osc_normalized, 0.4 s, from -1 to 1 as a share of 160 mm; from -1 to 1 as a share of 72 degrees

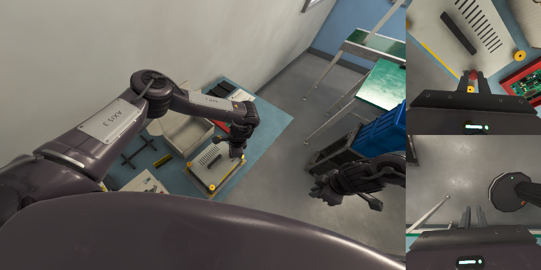R 308 -401 132, 0 1 -100, -87 49 1, 12. L 438 -74 96, 0 0 -100, 98 17 0, 20. Base. Head 10 58. Camera 123 8 741, 52 9 -85, 17 -99 0

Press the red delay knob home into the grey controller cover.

[0.000, 0.000, 0.000, 0.000, 0.000, 0.000, 0.77, -0.003, 0.000, -0.106, 0.000, 0.000, 0.000, 1.00, 0.000, 0.000, 0.000, 0.000, 0.000]
